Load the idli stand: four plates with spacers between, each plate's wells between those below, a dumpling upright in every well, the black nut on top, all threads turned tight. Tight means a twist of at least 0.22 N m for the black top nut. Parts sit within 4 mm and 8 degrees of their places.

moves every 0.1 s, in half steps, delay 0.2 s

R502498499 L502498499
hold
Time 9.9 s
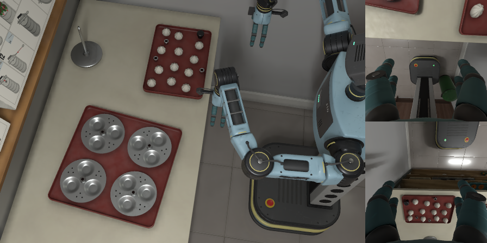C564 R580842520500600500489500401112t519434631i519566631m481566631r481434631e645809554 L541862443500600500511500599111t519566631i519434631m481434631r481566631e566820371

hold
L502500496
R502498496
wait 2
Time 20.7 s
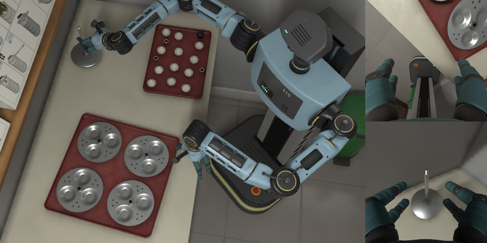C564 R411862525430550551559500580066t519459626i519541626m481541626r481459626e510816539 L517862391500600500440500580111t519566631i519434631m481434631r481566631e584820357

R503502501t500501499i500499499m500499499r500501498
R498522504t500512488i500486486m500486486r500514486
R492550510t500514486i500486486m500486486r500514486
R486576516t500511488i500489488m500489488r500511488
R484594517t500508492i500492492m500492492r500508492
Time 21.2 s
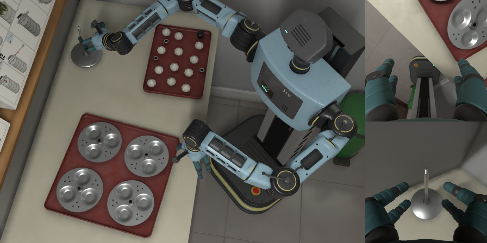C564 R410864525430550552559500580051t519467619i519534620m481534620r481467620e510816539 L517862391500600500440500580111t519566631i519434631m481434631r481566631e584820357

R484600517t500499500i500500499m500500499r500500499
R483602515t500503498i500494497m500494497r500505497
R481596519t500503499i500498499m500498499r500502499
R477588521t500502498i500498498r500502498
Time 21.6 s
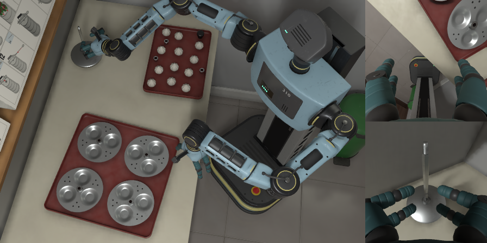C564 R407879528430550552560500580035t519474611i519525611m481526611r481475611e507818534 L517862391500600500440500580111t519566631i519434631m481434631r481566631e584820357

R472572524t500501499i500498499m500499499r500502499
R471556525t500505497i500492496m500492496r500508496
R469542526t500501500i500499500m500499500r500501500
R469532526t500503499i500495498m500495498r500505498
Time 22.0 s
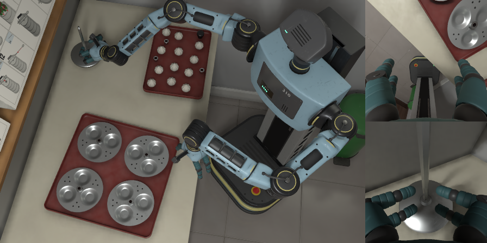C564 R403893531430550552560500580029t519477609i519522609m481523609r481478609e502823526 L517862391500600500440500580111t519566631i519434631m481434631r481566631e584820357

R478520518t500499501i500502501m500502501r500498501
R489510509i500502501r500498501
Rt500499501
Rt500504501i500496501m500496501r500504501
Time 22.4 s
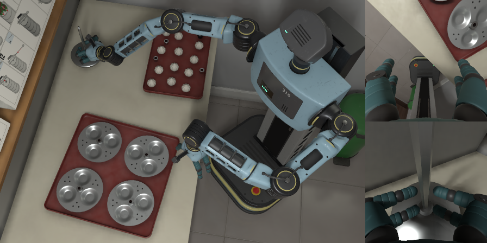C564 R398898535430550552559500580022t519480608i519518608m481519608r481481608e500829519 L517862391500600500440500580111t519566631i519434631m481434631r481566631e584820357

hold
Rt500505500r500505500
Rt500505500i500495500m500495500r500505500
Rt500505500i500495500m500495500r500505500
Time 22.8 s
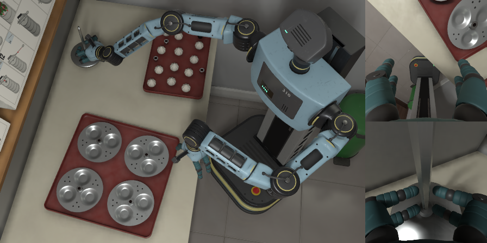C564 R397899535430550552559500580018t519483609i519517609m481517609r481483609e500829518 L517862391500600500440500580111t519566631i519434631m481434631r481566631e584820357

Rt500505500i500495500m500495500r500503500
Rt500505500i500495500m500500499r500499500
Rt500505500i500495500m500500499r500500499
Rt500505500i500495500r500500499
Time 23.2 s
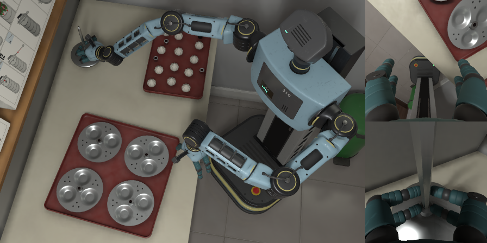C564 R398899535430550552559500580007t519489609i519511609m481514610r481485610e500829518 L517862391500600500440500580111t519566631i519434631m481434631r481566631e584820357

Rt500505500i500495500
Rt500501499i500499498m500497498r500503498
Rt500500498i500498498m500496498r500504498
Ri500499498m500497499
Rt500501498i500497497m500495497r500505497
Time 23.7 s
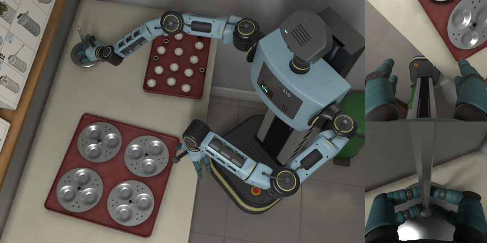C564 R397899535430550552559500580000t519494609i519507609m481514609r481485609e500829518 L517862391500600500440500580111t519566631i519434631m481434631r481566631e584820357

Rt500505496i500492494m500490493r500511493
Rt500508493i500488489m500485488r500516488
Rm500484488
Ri500489490
Rm500484487r500516487
R505498497t500507494i500488490r500517487
R508496490i500488489m500483486r500517486
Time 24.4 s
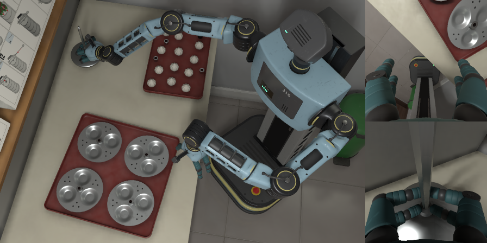C564 R397899535431550551559500580000t519494607i519505607m481514609r481485609e500829518 L517862391500600500440500580111t519566631i519434631m481434631r481566631e584820357

R511496484
R514498480t500509494i500487489m500487490r500515489
R516496469t500509493m500489492r500512491
R521496457
R526496442i500486487m500488491r500512490
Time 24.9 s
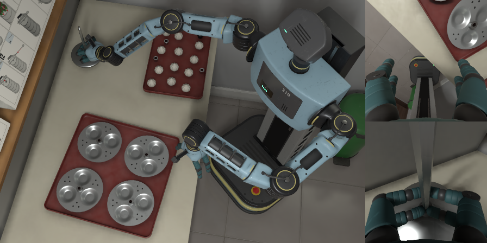C564 R398899535431550552560500580000t519494607i519505607m481508605r481491606e500829519 L516862392500600500440500580111t519566631i519434631m481434631r481566631e584820357

R534496428
R537496419
R540496415
R540498415
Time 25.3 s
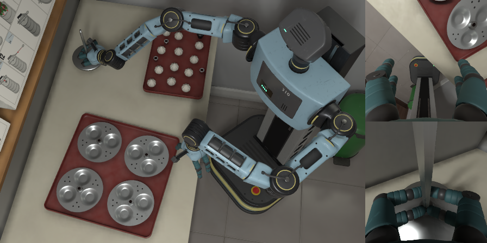C564 R400899529431551552560500580000t519495608i519505609m481509607r481492607e500827519 L516862392500600500440500580111t519566631i519434631m481434631r481566631e584820356

R538498416m500487489r500511491
R536498417
R540498420r500510492
R542496416
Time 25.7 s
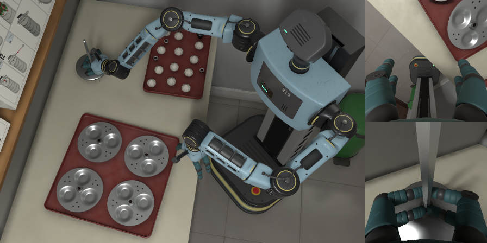C564 R405899517431551551559500581000t519495608i519504609m481510608r481493605e499826518 L516862391500600500440500580111t519566631i519434631m481434631r481566631e584820356

R545498416
R548500417
R544496422t500511492i500487486m500488492r500507497
R546496425500498504500
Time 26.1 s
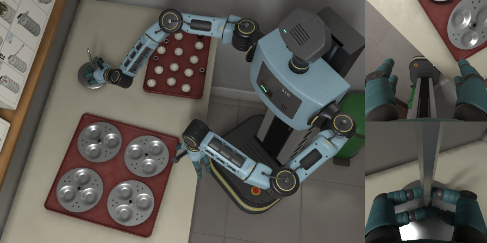C564 R410899505431552551559499581000t519495608i519503609m481507605r481497602e498825515 L516862391500600500440500580111t519566631i519434631m481434631r481566631e584820356

R548496424500496504500m500488491
R551496427499494503500t500512490i500485484m500487489r500508495
R552496428499492503500
R553496433499492503500t500512490m500486488r500508494
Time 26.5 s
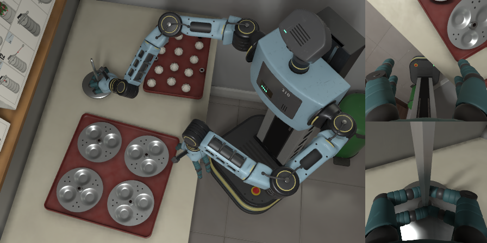C564 R416899495430551551559500581000t519494610i519504610m481507607r481497604e497826511 L516862392500600500440500580111t519566631i519434631m481434631r481566631e584820356

R553498440499492503500
R557498447502492503500t500513489
R559498450502490503500i500485483
R560498452500488504500i500485483
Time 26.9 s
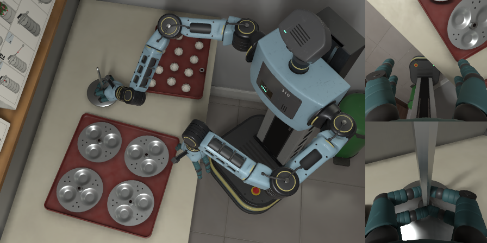C564 R421899486429551548556500583000t519494610i519503611m481507607r481497604e497825509 L516862391500600500440500580111t519566631i519434631m481434631r481566631e584820356

R561498454500488504500t500512490i500486485m500487490r500507496
R560496456499488503500t500510492i500489488m500490493r500505498
R561496458499486503500t500510492i500489488r500504498
R552496466499488503500m500490493e499496494
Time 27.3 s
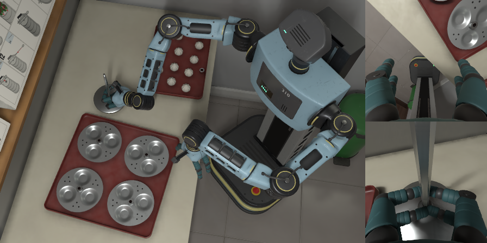C564 R429899478426551544551500586000t519494610i519503611m481507607r481497604e497825509 L516862391500600500440500580111t519566631i519434631m481434631r481566631e584820356

R538498474
hold
hold
hold
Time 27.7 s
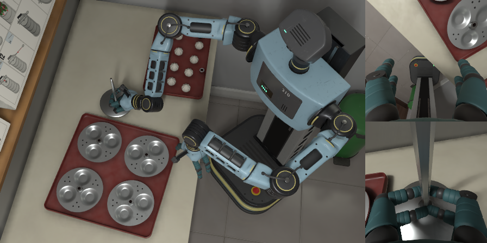C564 R436899473423551539545500589000t519494611i519505612m481507608r481497605e497824509 L516862392500600500440500580111t519566631i519434631m481434631r481566631e584820356

hold
B499501500
B495507500
B486519500
